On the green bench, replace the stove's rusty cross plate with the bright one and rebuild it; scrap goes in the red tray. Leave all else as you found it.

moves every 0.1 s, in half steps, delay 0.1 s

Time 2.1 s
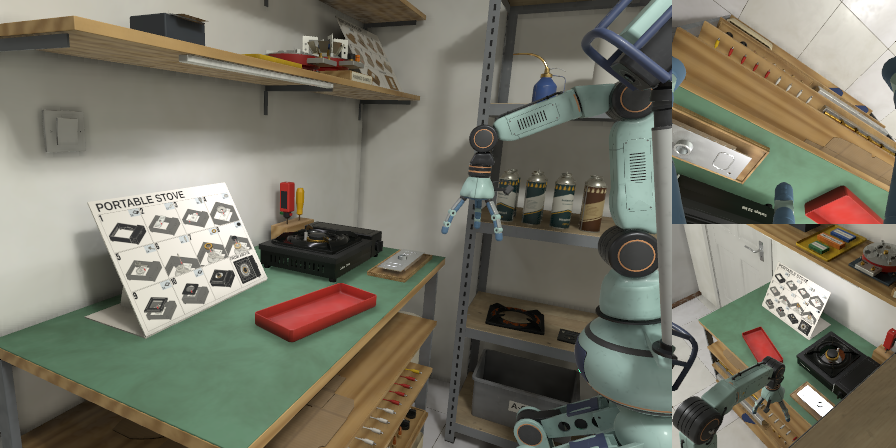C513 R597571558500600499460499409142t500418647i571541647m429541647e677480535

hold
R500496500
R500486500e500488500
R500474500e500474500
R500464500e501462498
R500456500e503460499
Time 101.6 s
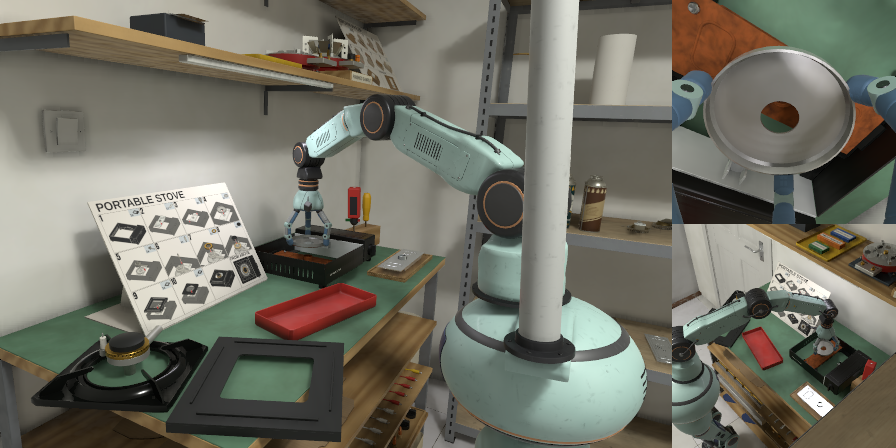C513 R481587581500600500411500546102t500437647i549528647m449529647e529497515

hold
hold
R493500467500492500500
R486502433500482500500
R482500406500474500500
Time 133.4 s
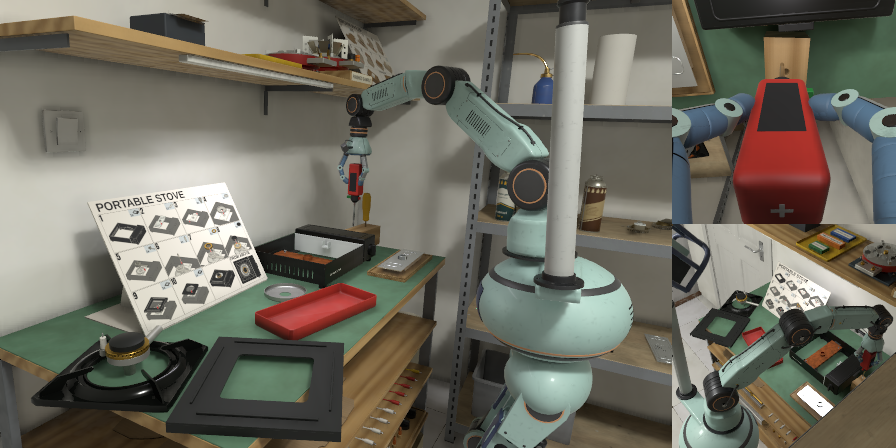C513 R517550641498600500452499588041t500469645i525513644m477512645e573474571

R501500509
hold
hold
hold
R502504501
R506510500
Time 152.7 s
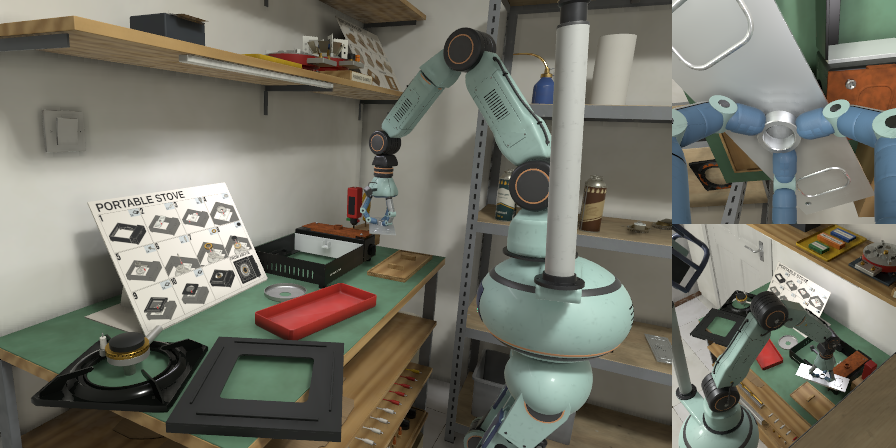C513 R533578594501600500451500587024t500477632i515509632m483510632e579455550

R387500471499434502500
R389502472499434502500
R389506472499434502500
R389512472500434500500
R400528476500442500500i490495494
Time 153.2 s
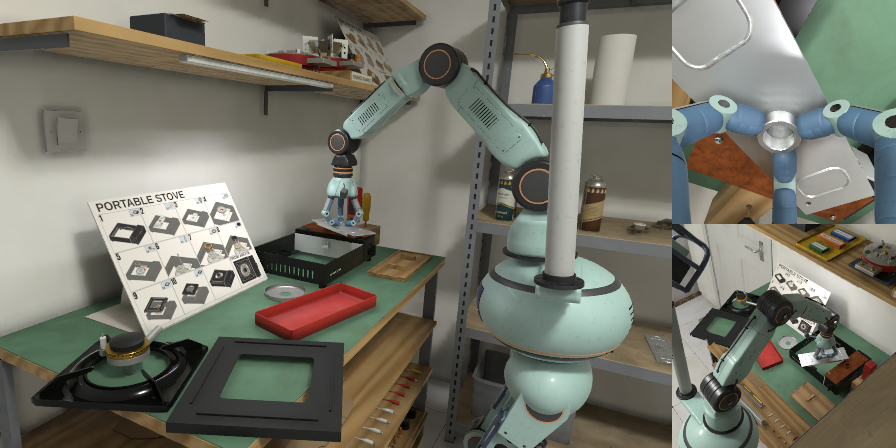C513 R502578586500600500409500541024t500477632i515509632m483510632e563466549

R412542478499450502500
R434540482501462503500
R455532488501472503500
R479516494
R494506500499496502500
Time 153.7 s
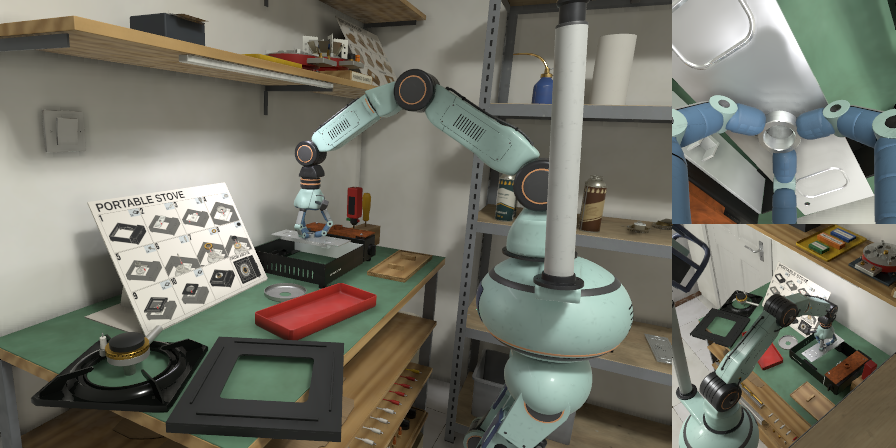C513 R481587581500600501400500499024t500477632i515509632m483510632e550481548

hold
hold
hold
R500518500502500501500
R499538502502498501500
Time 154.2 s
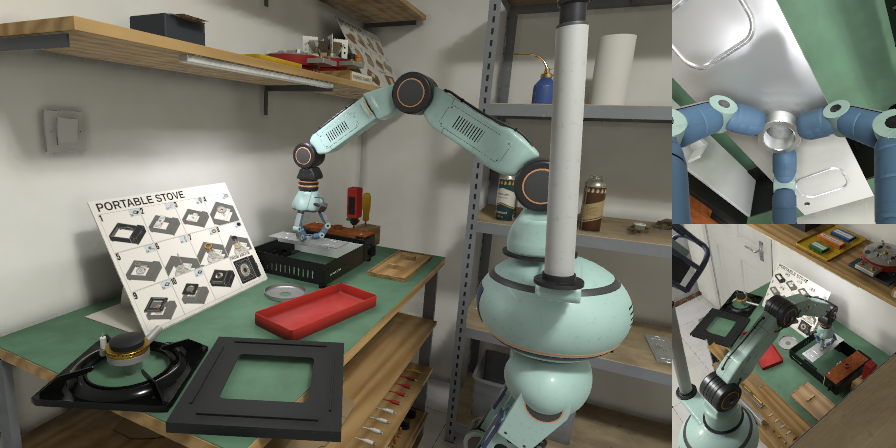C513 R480588581499600501400499497024t500477632i515509632m483510632e549482549

R499550502
R500550500
R500542500
R500532500
R500524500
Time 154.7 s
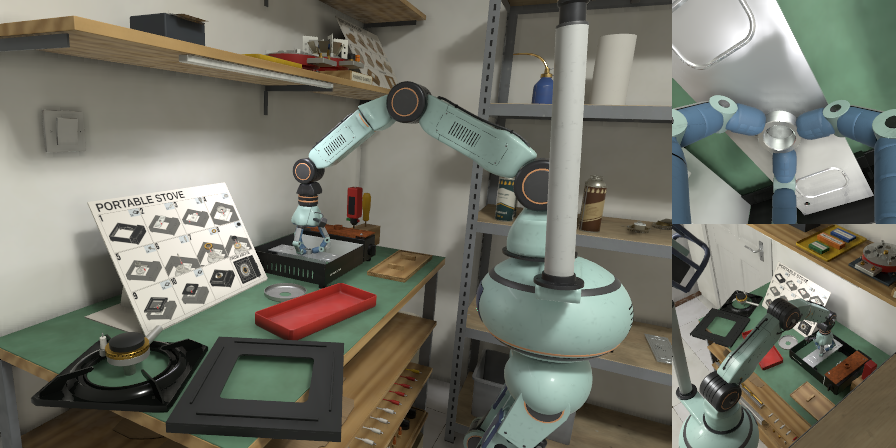C513 R480600581500600501400500496024t500477632i515509632m483510632e546488550

R500518500
R500510500
hold
hold
Rt500504498i495497497m506497497
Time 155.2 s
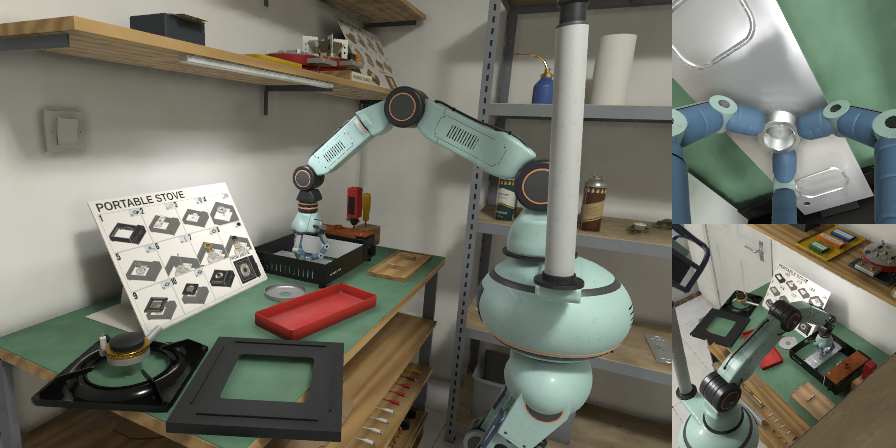C513 R480604581499600501400499496024t500477632i515509632m483510632e545490550

Rt500499500i499500500m501500500
Rt500498500i502501500m498501500
Rt500496500i504502500m496502500
Rt500495500i507504500m494503500
Ri507503500
Rt500501500i505502500m497501500
Rt500502500
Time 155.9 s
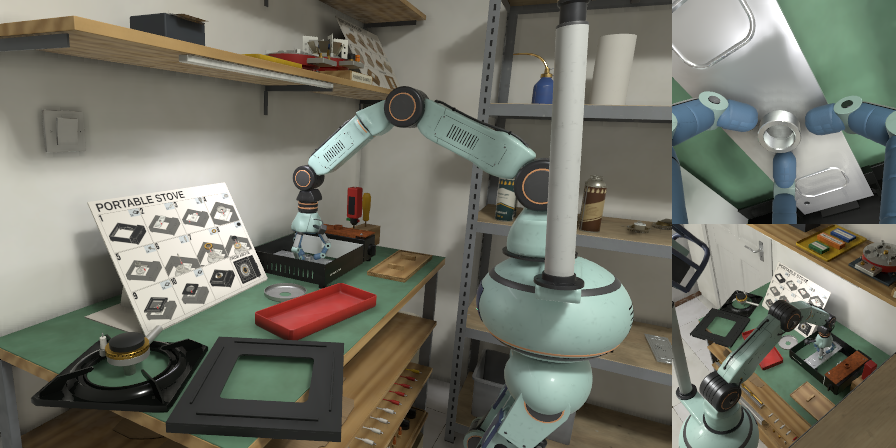C513 R480604581499600502400499496037t500471633i522513632m478513633e545490550

hold
hold
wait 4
R501466498t500505500i491495500m509495500
R505436498500508500500
R522440493500534500500i496497500m504498500
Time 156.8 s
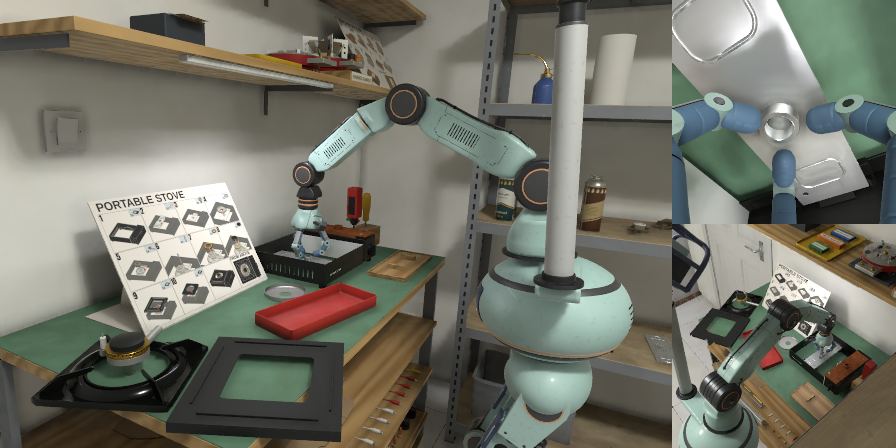C513 R480599581499600502400499497030t500476633i520512633m481511633e545488550

R538462489500558500500t500503500i496498500m503498500
R547468488498572499500t500503500i498499500
R547470488498574499500t500503500
R547474488498574499500
R548474486500576500500t500502499i496498498m504498498
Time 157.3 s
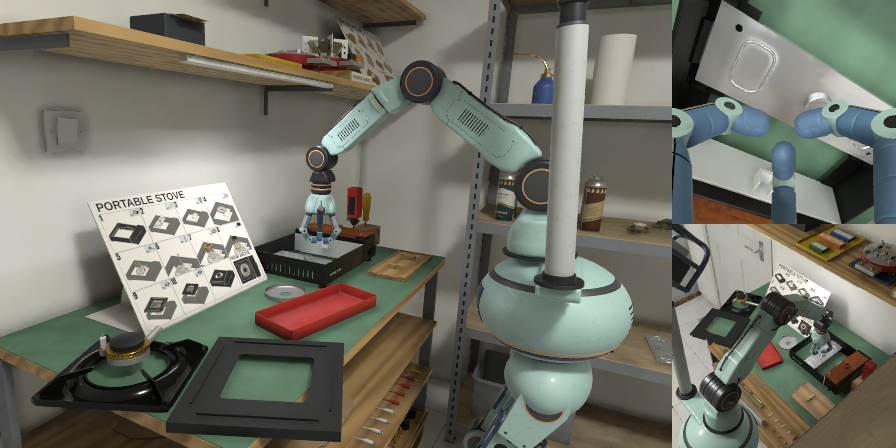C513 R492588577500600501418499558019t500481633i514509633m485508633e555473547

R548472486500576500500t500502500i500499500m501500500
R548472486498574499500t500502499i497498498m503498498
R547474488498574499500t500501501i502501501m498501501
R545474489500572500500
R536478490500558500500i502501501m498501501
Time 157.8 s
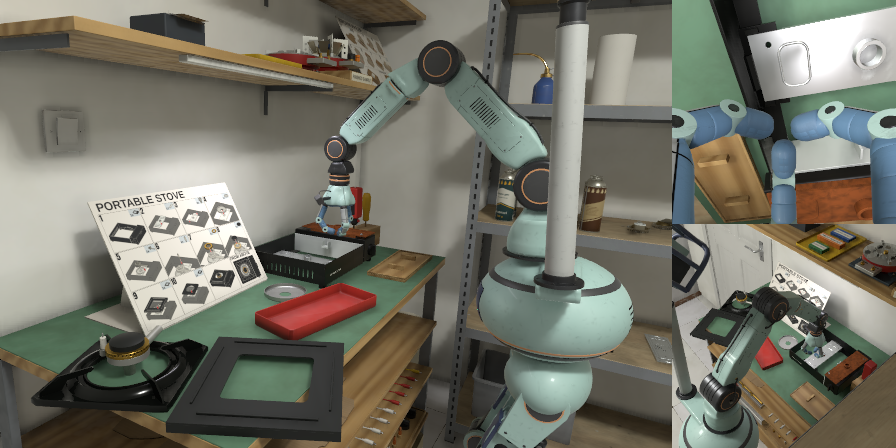C513 R505581574500600501475499597016t500483633i514508632m486508632e565462543

R527484491498542499500
R514494497498522499500
R504498500
R500500500
hold
hold
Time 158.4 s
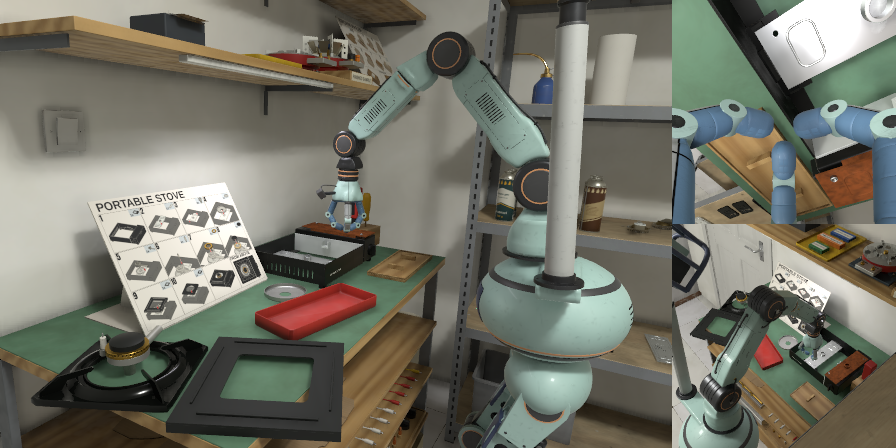C513 R509579573500600500495500600017t500483633i514508632m486508633e568459542

B500496500
B500490500
B500483500
B500476500
B500471500
B500468500
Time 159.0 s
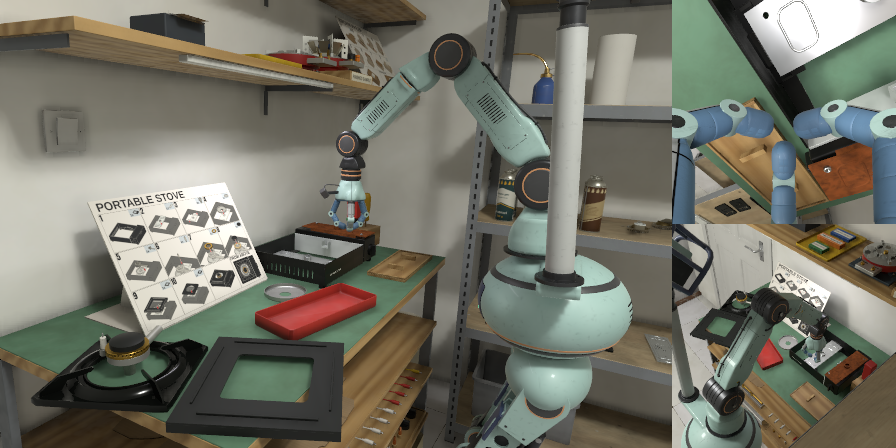C513 R512579578500600500495500600017t500483633i514508632m486508633e571459548

B500467499
B500468499
B500470500
B500474500
B500479500
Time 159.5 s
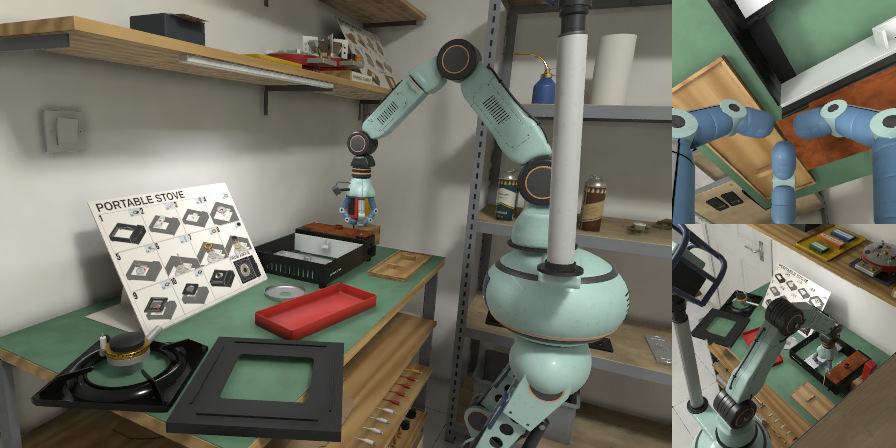C513 R520579594500600500495500600017t500483633i514508632m486508633e579459564

B500486500
B500492500
hold
hold
hold
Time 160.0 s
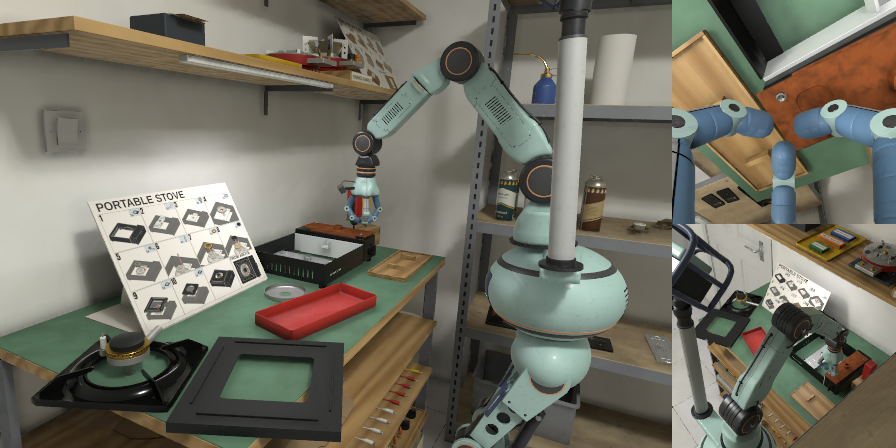C513 R523579601500600500495500600017t500483633i514508632m486508633e582459570

hold
hold
R499516497
R496530494
R495534496
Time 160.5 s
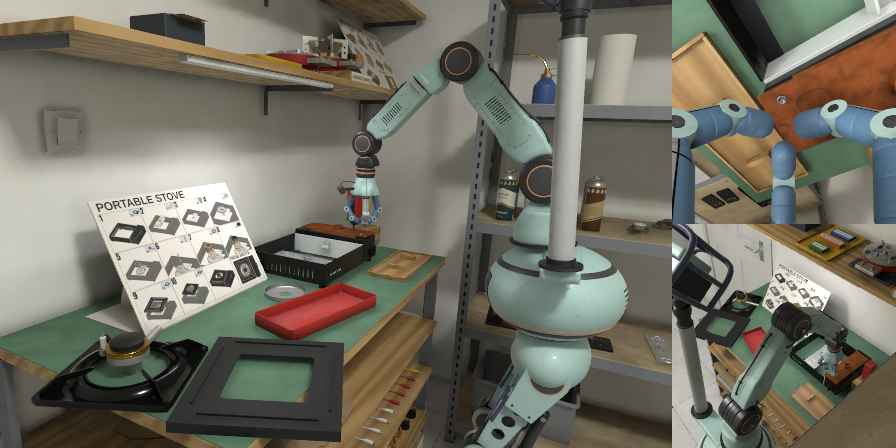C513 R523581600500600500495500600017t500483633i514508632m486508633e580461570

R496532499
R499528497
R501520498
R500510500
hold
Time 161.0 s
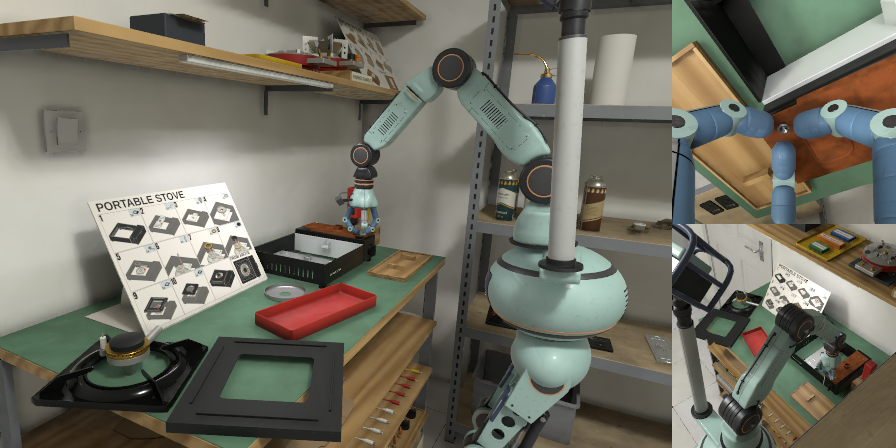C513 R522588599500600500495500600017t500483633i514508632m486508633e577463572

hold
Rt500505500i496498500m504498500
hold
Rt500505500i496498500m504498500
Rt500504500i496498500m504498500
Rt500504500i496498500m504498500
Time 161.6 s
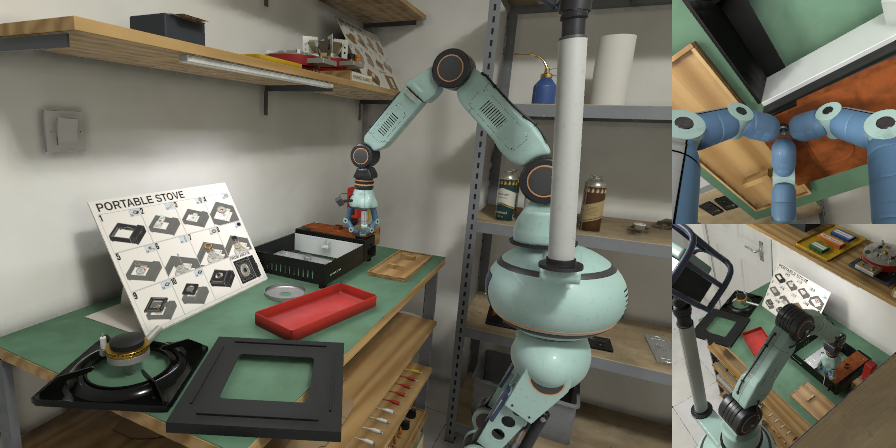C513 R522588599500600500495500600008t500488632i511506632m489506632e577464572

Rt500504500i496498500m504498500
Rt500500499i499499499m501499499
Rt500502497i496498496m504498496
R500498500
R500490500i496498497
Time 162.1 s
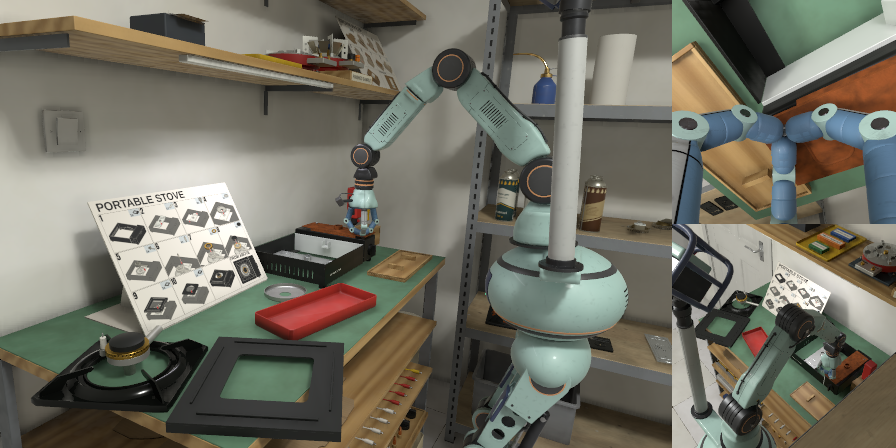C513 R522588599500600500495500600004t500490632i509505632m491505632e577463572

R500484500t500502499m503498498
R500482500
R500480500
R500478500
R500482500
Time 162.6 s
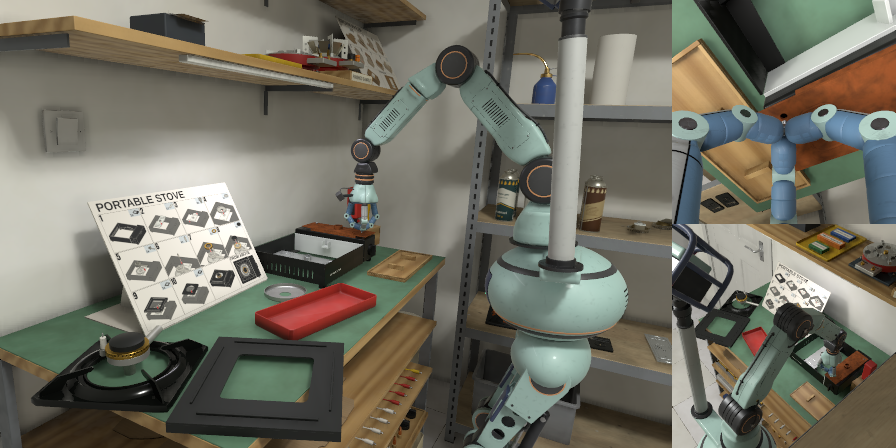C513 R522583599500600500495500600003t500490632i508505632m491505632e579462571

hold
hold
hold
R482488485499500497500
R464478465496500492500
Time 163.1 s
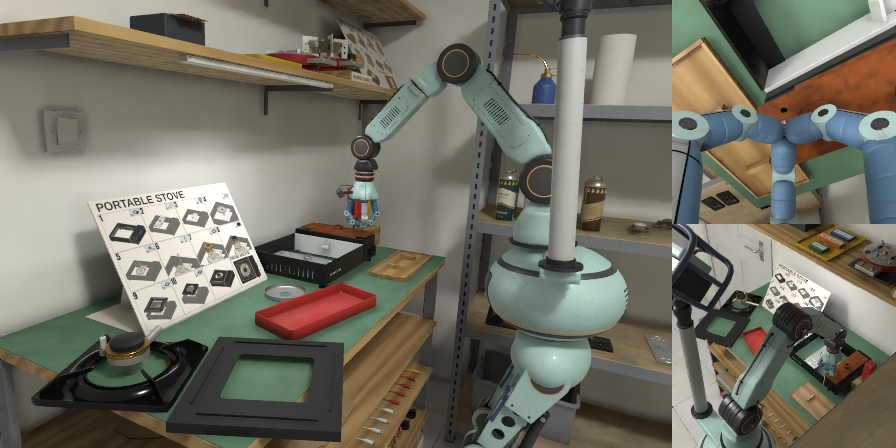C513 R522581599500600500495500600003t500490632i508505632m491505632e580461570

R442490444495500490500
R427512432494500487500
R421526426492500486500
R423534427492500486500
R431540427494500487500
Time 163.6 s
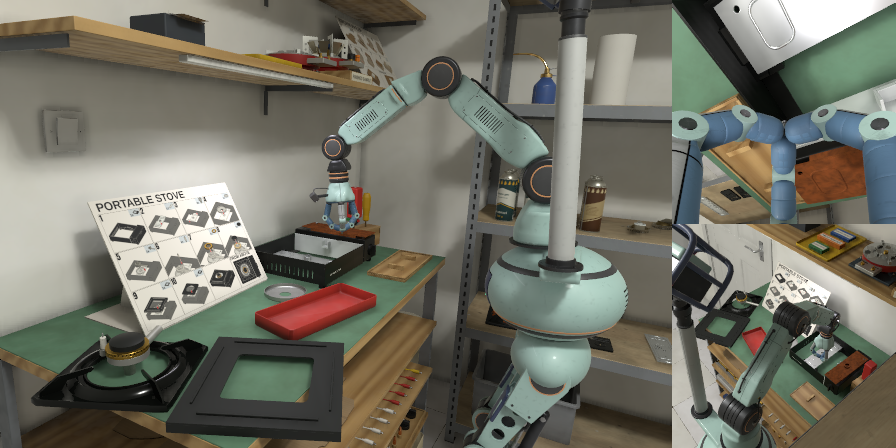C513 R504582582512599494495506600003t500490632i508505632m491505632e568470565

R444544428495500490500
R481548435496500494500
R514552450
R523548472
R518544487
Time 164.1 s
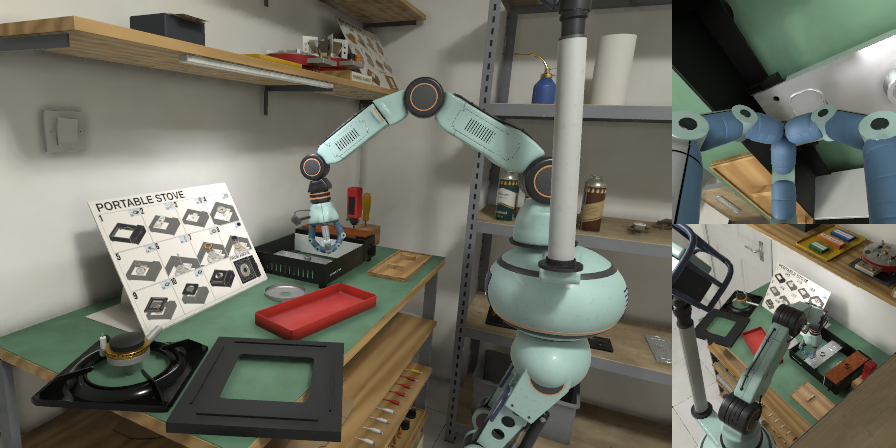C513 R498595566519598491496510599003t500490632i508505632m491505632e556483559

R508526496498502499500
R503510499i498497498
hold
hold
hold
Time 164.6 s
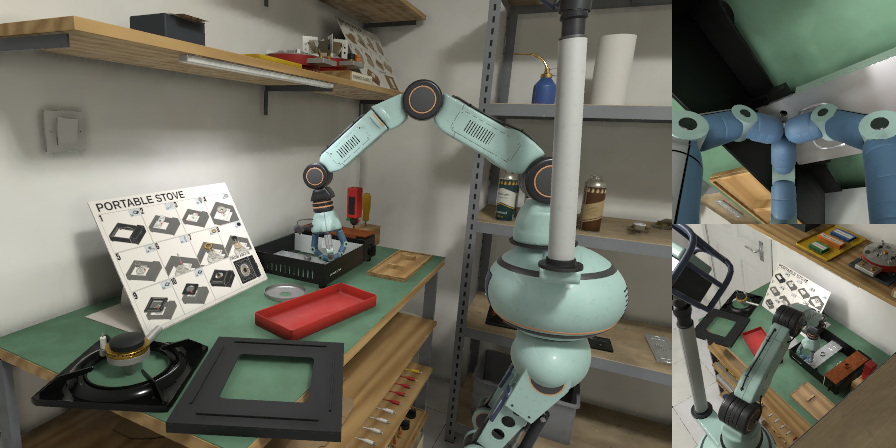C513 R500600565519598490497510599003t500490632i509504632m492505632e555485559

hold
R499504497
R500510496
R499510497
R501508498
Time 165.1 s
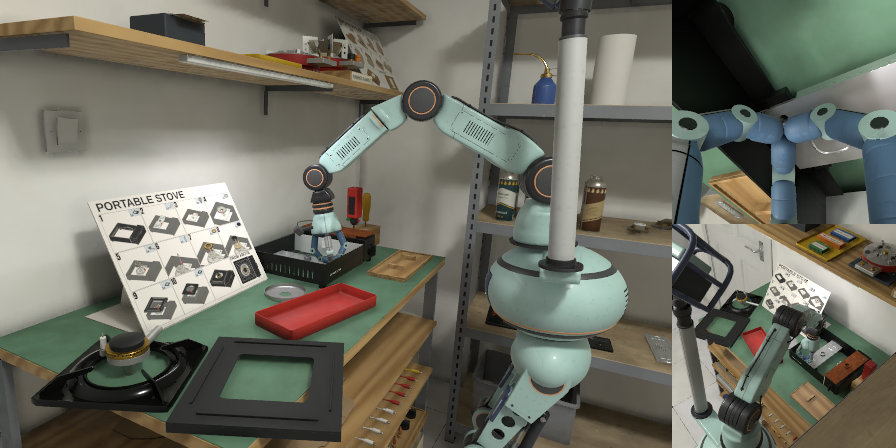C513 R500601564519598490497511599003t500490632i509504632m492505632e555486559

R500506500
R500506500
R500504500
Ri497499498
hold
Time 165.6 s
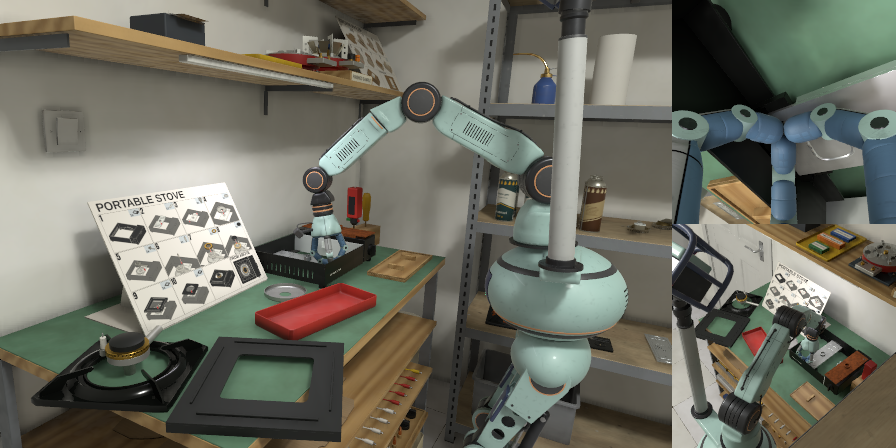C513 R500603564519598490497511599003t500490632i509504632m491505632e555486559

hold
R503502499
R503504499
hold
hold
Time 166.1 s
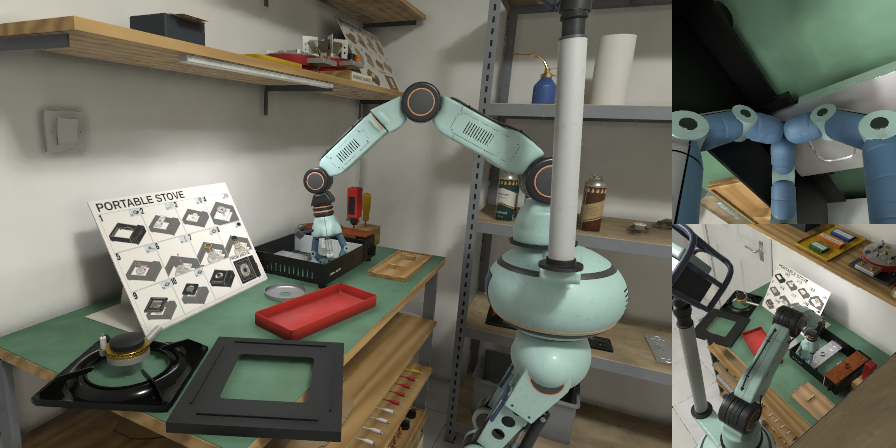C513 R500603564519598490497510599003t500490632i509504631m491505632e555486559

hold
Rt500501499i498499499m502499499
Rt500500501i499500500m501500500
Rt500498500i502501500m498501500
Rt500495500i504502500m496502500
Rt500494500i505503500m495503500
Ri504503501
hold
Rt500499500
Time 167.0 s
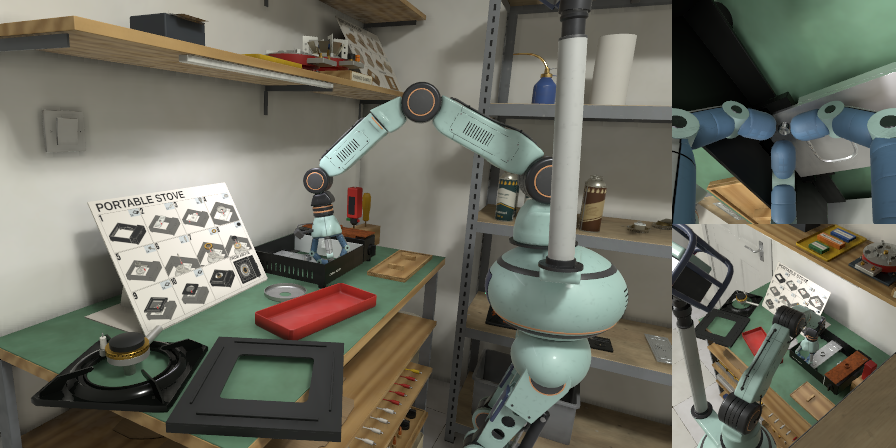C513 R500603564519598490497510599015t500484632i513507632m486507632e554487559

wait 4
R500490500
R497472503
R495468502
hold
hold
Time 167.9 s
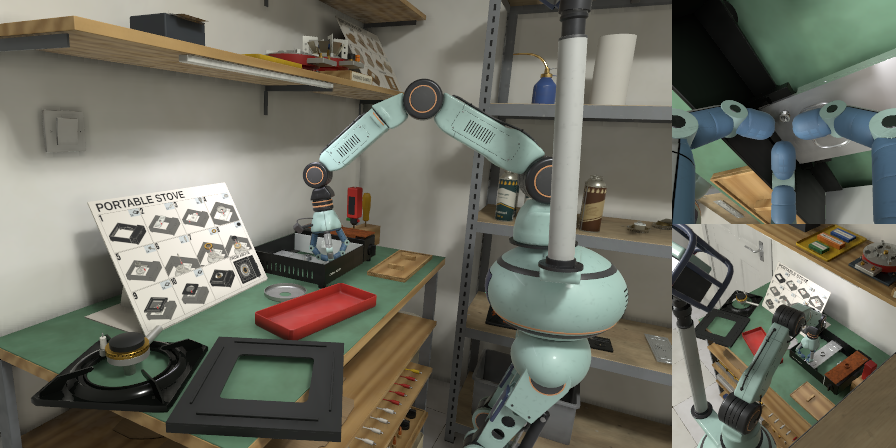C513 R499599564519598490497510599016t500484632i514508632m486508632e556484559

hold
R499500502
hold
R500500500
R488492510
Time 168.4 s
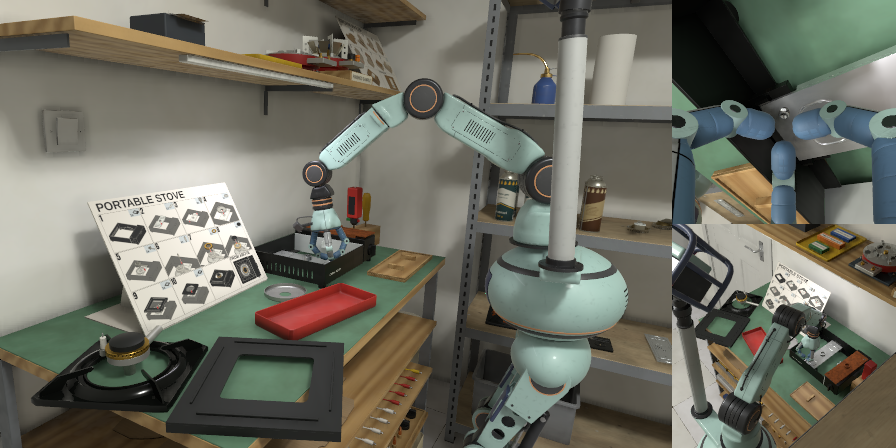C513 R499598564519598490497511599016t500484632i514508632m486508632e556484559

R465476530500498500500
R458462557499488504500
R468454580499472508500
R481448597498460510500
R487446604498454512500
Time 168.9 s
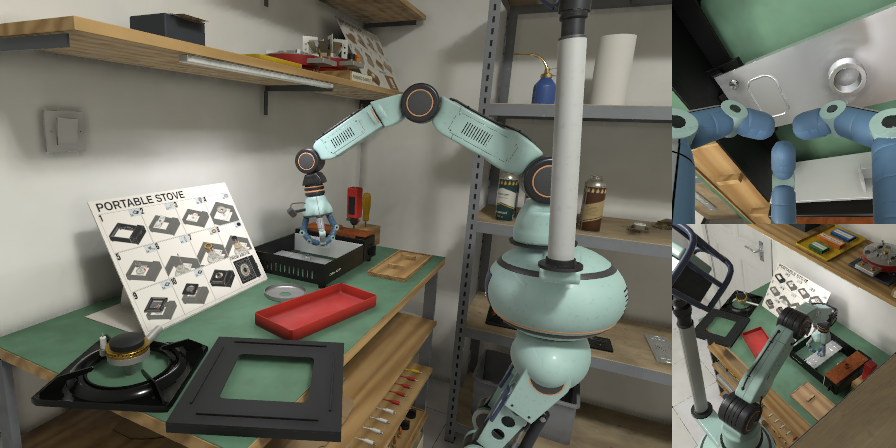C513 R491590578516598492482511598016t500484632i514508632m486508632e555487563

R487448610498450512500
R486454612498448512500
R485468614500446511500
R486486618502444511500
R487498617502446511500
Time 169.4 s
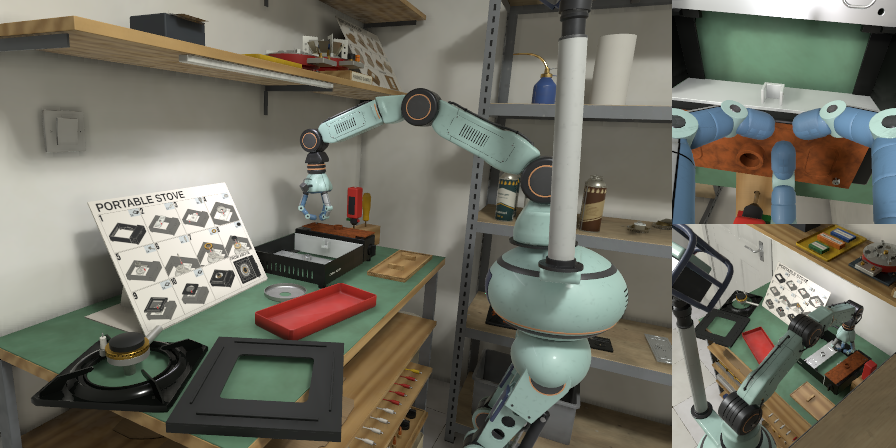C513 R488578609508600496437508578016t500484632i514508632m486508632e559489576

R487502615503446510500
R489508594504456508500
R491520565504470508500
R495520537502482505500
R497510514
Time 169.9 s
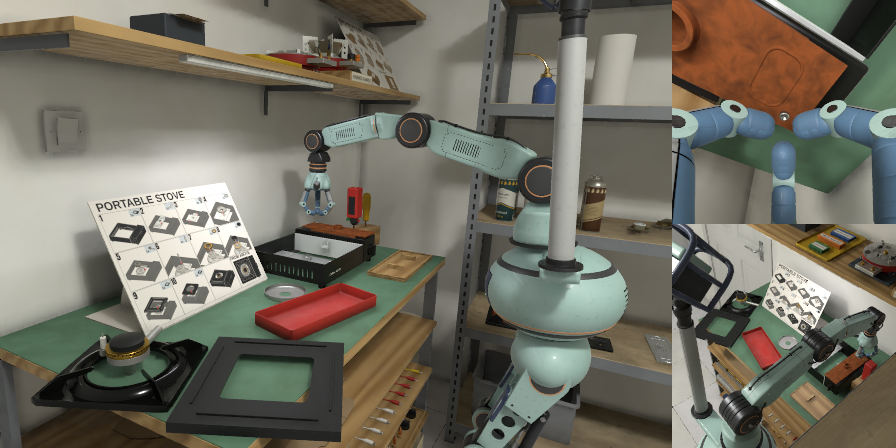C513 R485581634500600499412501547016t500484632i514508632m486508632e558504589

hold
hold
R500500500
hold
hold
R502516501
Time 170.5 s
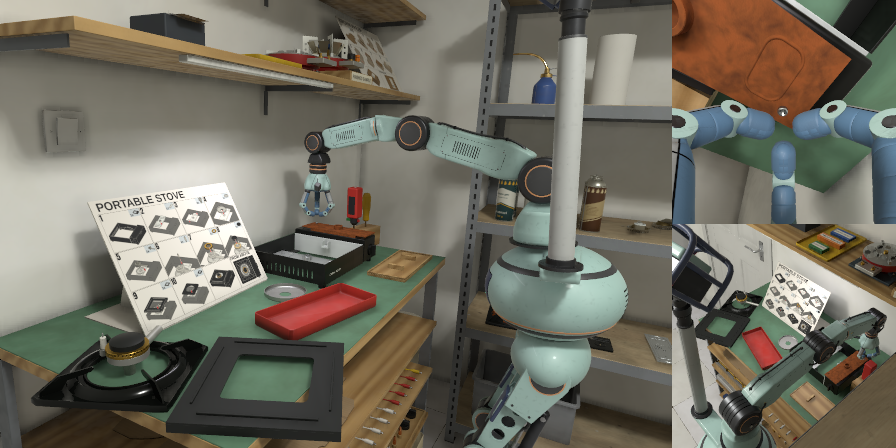C513 R485581635500600500411500546016t500484632i514508632m486508632e558506590

R503532503
R501534503
R500526500
R500514500
hold
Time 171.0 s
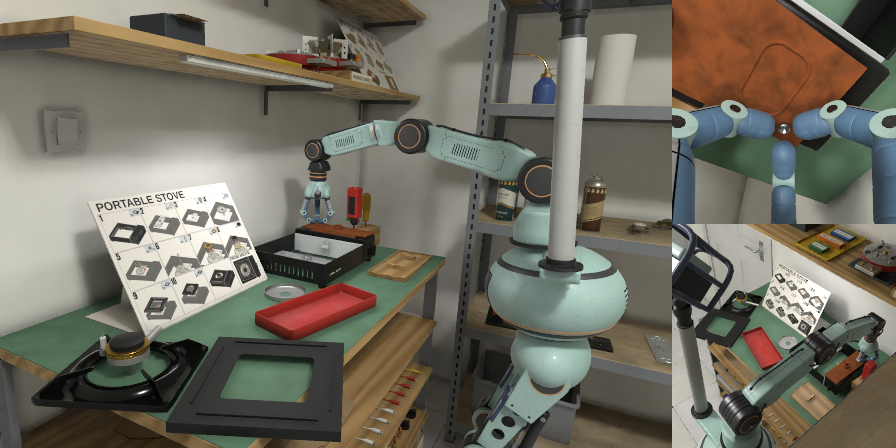C513 R485588635500600500411500546016t500484632i514508632m486508632e558509590

hold
Rt500505500i496498500m504498500
hold
Rm504498500
Rt500504500i496498500m504498500
Rt500504500i496498500m504498500
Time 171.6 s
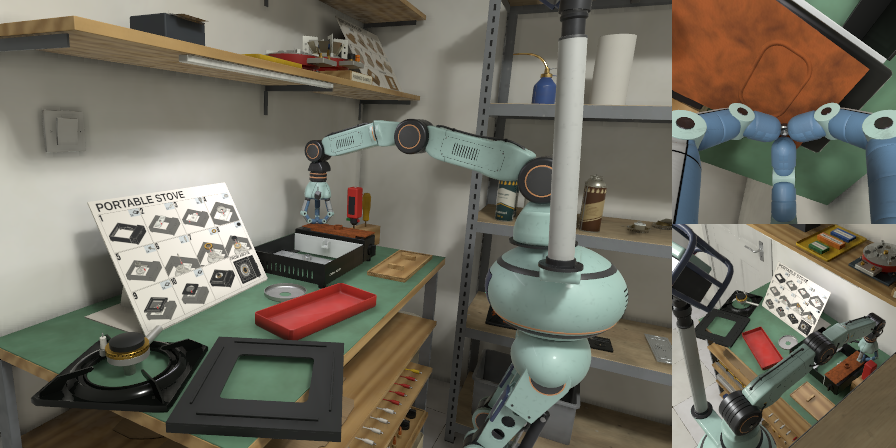C513 R485588635500600500411500546007t500489632i510506632m490506632e558509590

Rt500504500i496498500m504498500
Rt500500499i499499498m502499498
Rt500502497i496497496m504498496
R500502500
R500494500
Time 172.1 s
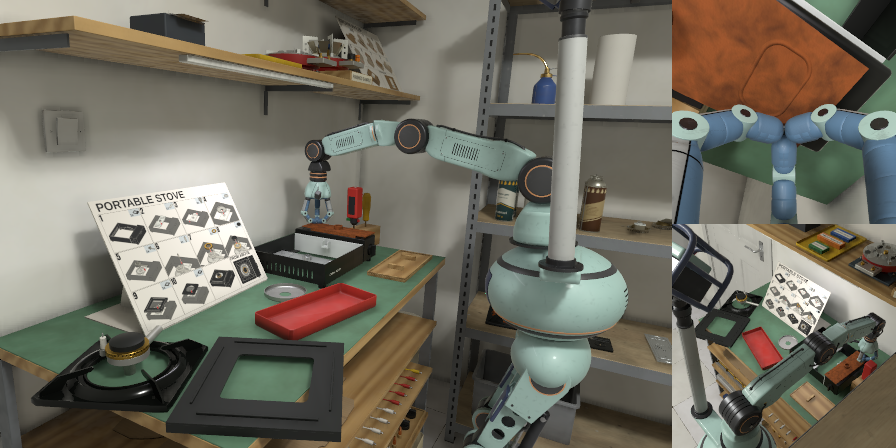C513 R485588635500600500411500546003t500490632i509505632m492505632e558509590

R500486500t500502499
R500480500
R500480500m503498498
R500480500
R500480500
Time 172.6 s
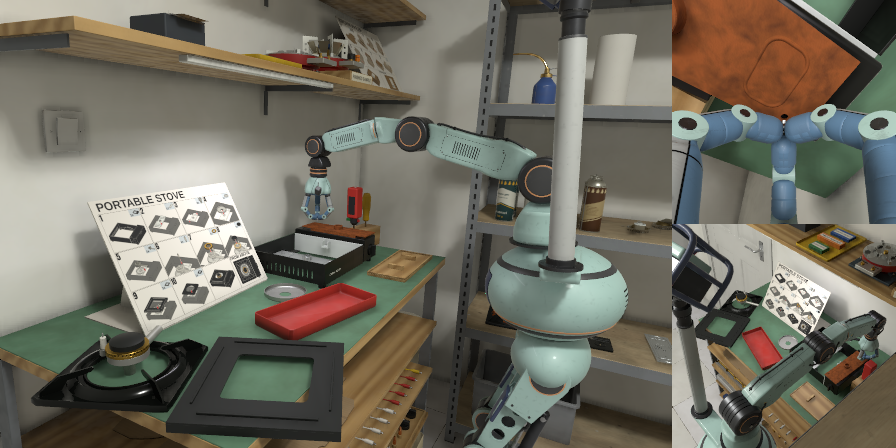C513 R485584635500600500411500546003t500490632i508505632m492505632e558507590

R500488500
R500496500
hold
hold
R492488476503500503500
R482476446504500506500
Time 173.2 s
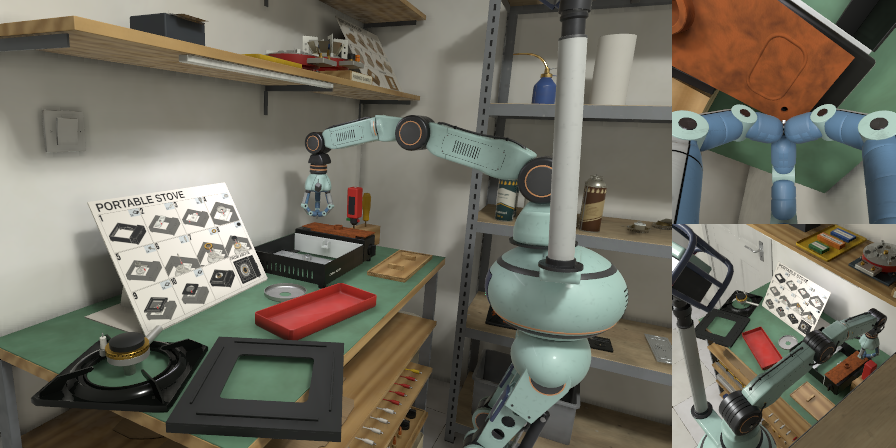C513 R485582635500600500411500546003t500490632i508505632m492505632e558506590

R471478417505498510500
R465496399506500513500
R463512392508500514500
R463528392508500514500
R462542401506500513500
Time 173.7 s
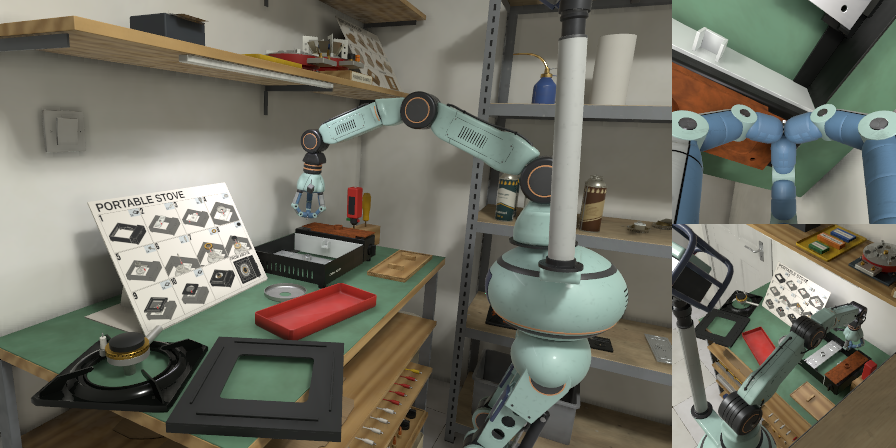C513 R477579613491599506412489546003t500490632i508505632m492504632e558490576

R459552414504500512500
R453558455503498510500
R453558495
R464558510
R479548511499500502500
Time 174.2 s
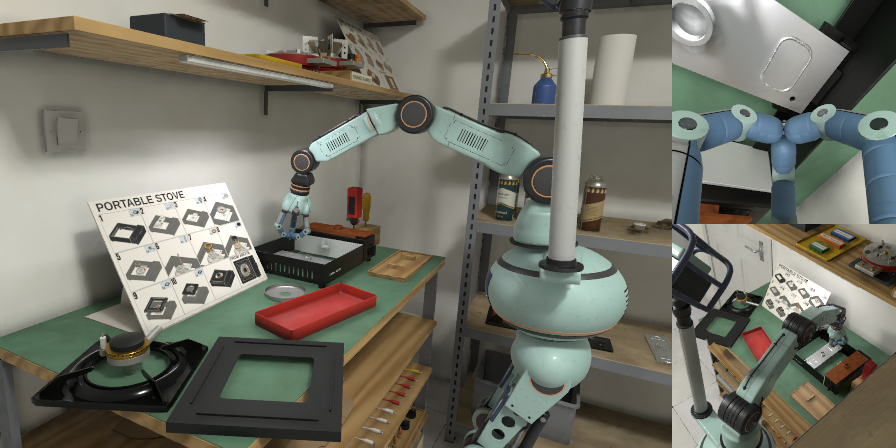C513 R465593597482598510413480545003t500490632i508505632m492504632e552496568

R491528507
hold
hold
R502504501
R502510501
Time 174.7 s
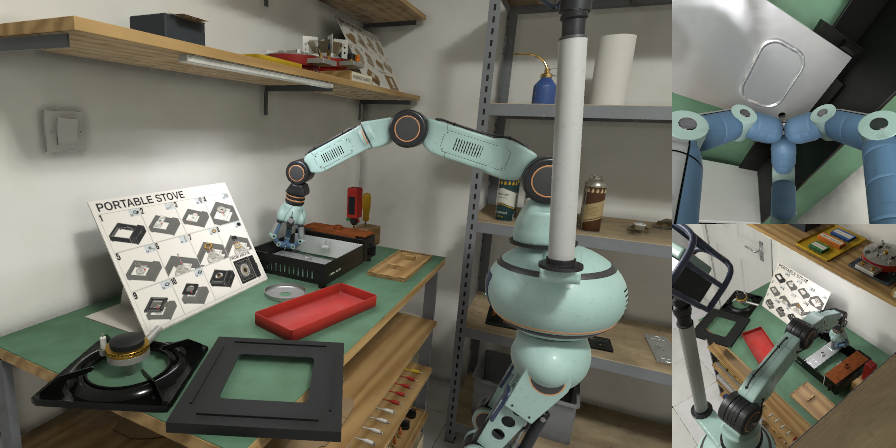C513 R462600598482598509413479545003t500490632i508505632m492504632e550503569

R502510501
R500508500
R498506499
R498506499
hold
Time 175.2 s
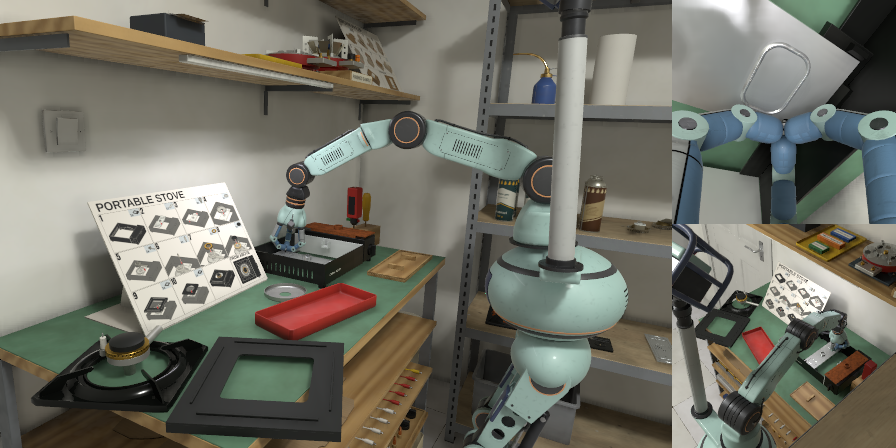C513 R462602598482598509413479545003t500490632i508505632m492504632e550504569

hold
hold
R499502502
R497504503
Rt500503498i497498498
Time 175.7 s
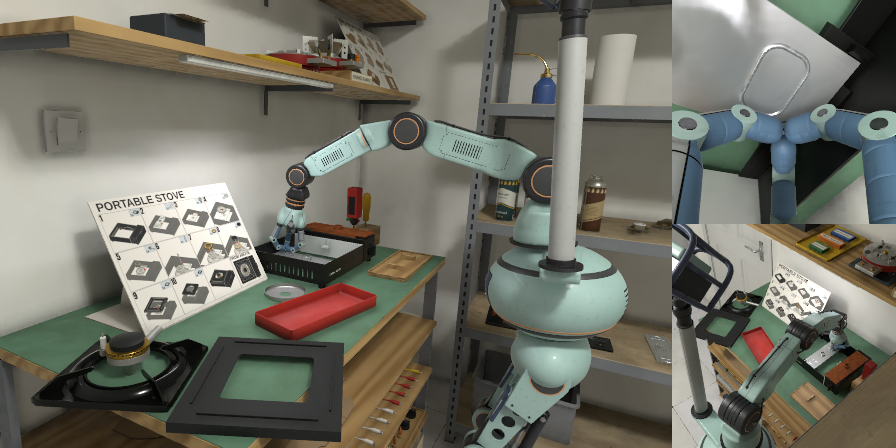C513 R462603599482598509413479545003t500490632i509505632m491505632e549505569

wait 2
Rt500501500i498499499m502499499
Rt500499500i499500500m500499500
Rt500498500i502501500m498501500
Rt500495500i504502500m496502500
Rt500494500i505503500m495503500
Rm496503500
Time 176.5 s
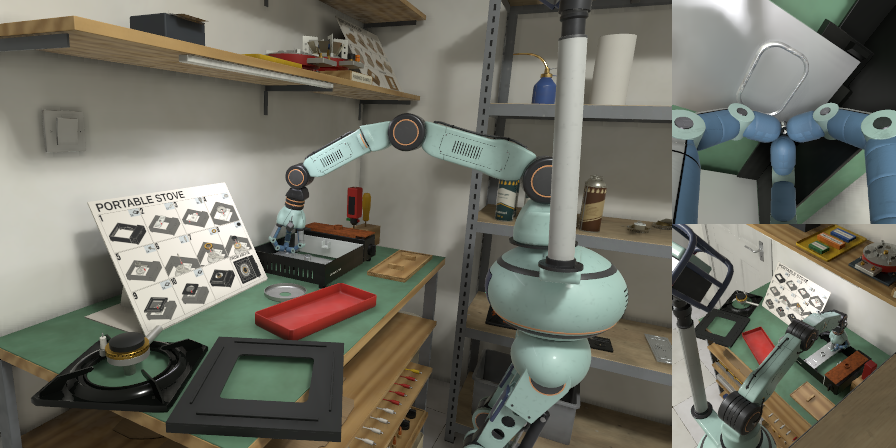C513 R462603599482598509413479545009t500487632i511506632m489506632e549506570

hold
hold
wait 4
R503490499
R506472496
R506468496
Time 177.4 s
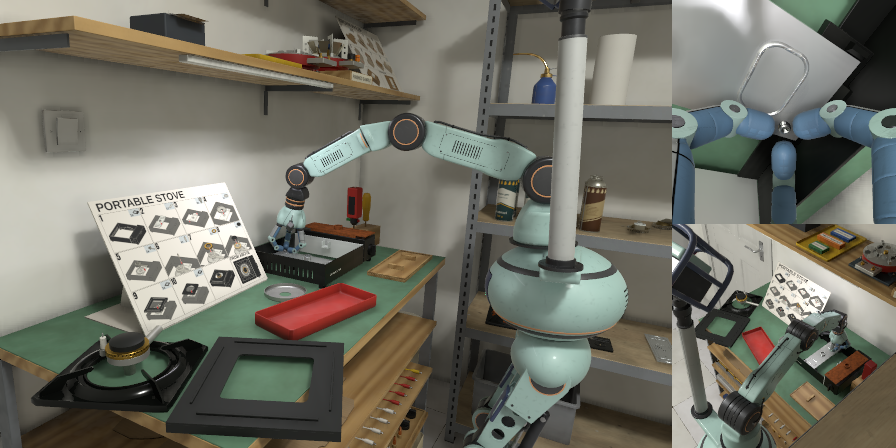C513 R462602599482598509413479545016t500484632i514508632m486508632e549505570

hold
R502498501
hold
hold
hold
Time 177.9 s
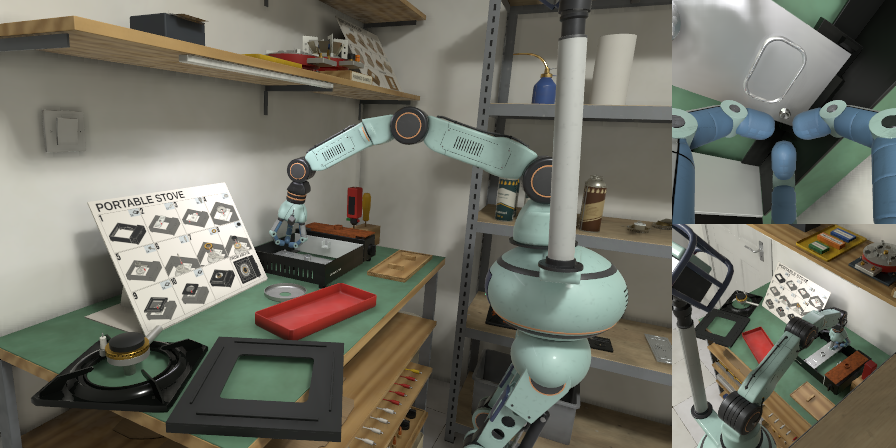C513 R463598598482598509413479545016t500484632i514508632m486508632e551501569

R521486484t500488500i511506500m489506500
R542470473t500487500i511507500
R552448487501492496500
R555436512501484492500t500496500
R560428533498478489500
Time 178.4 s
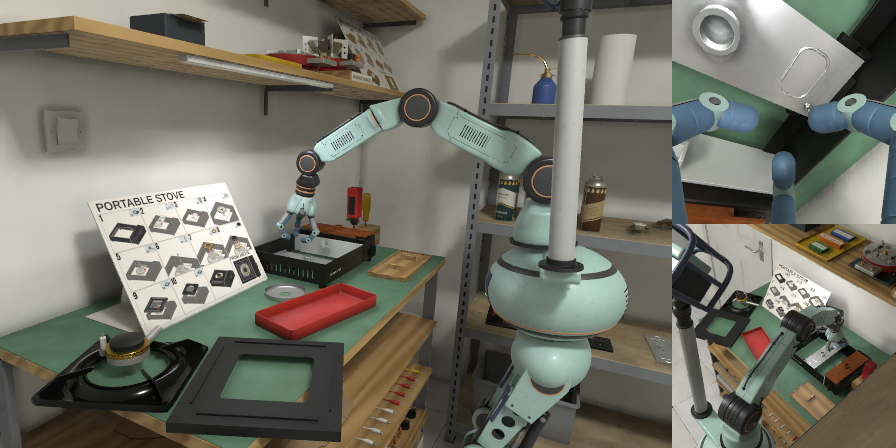C513 R472590595483598510411480541039t500471632i524514632m476513632e555490567

R566434546497472486500i501500500
R573448555497468484500m499501500
R580462562497464484500
R580476562496464483500
R575486558496466483500
